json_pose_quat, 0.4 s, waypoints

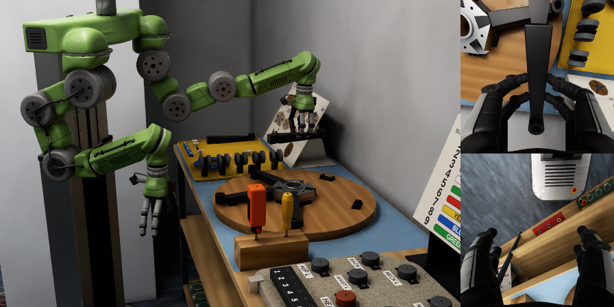R 266 -180 58, 0 0 -100, 0 100 0, 126, tips 18 -74 147, 18 74 147, -18 74 147, -18 -74 147. L 552 414 186, -6 -4 -100, -62 79 1, 24, tips 19 20 146, 18 -20 146, -18 -19 146, -18 18 146. Base. Camera 966 -1565 782, -31 90 -32, 95 32 -1
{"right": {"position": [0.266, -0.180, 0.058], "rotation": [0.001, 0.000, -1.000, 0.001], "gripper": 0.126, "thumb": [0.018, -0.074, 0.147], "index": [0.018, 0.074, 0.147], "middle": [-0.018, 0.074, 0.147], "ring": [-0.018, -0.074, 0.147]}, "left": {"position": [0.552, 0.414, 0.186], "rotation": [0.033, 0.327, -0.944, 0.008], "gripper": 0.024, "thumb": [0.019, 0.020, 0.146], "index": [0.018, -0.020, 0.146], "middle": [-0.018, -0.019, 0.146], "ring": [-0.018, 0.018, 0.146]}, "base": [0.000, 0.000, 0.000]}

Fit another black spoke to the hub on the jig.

{"right": {"position": [0.266, -0.180, 0.059], "rotation": [0.001, 0.000, -1.000, 0.000]}, "left": {"position": [0.621, 0.361, 0.197], "rotation": [0.026, 0.492, -0.870, 0.018], "gripper": 0.009, "thumb": [0.019, -0.011, 0.130], "index": [0.018, 0.022, 0.121], "middle": [-0.018, 0.022, 0.121], "ring": [-0.018, -0.021, 0.122]}, "base": [0.000, 0.000, -0.001]}
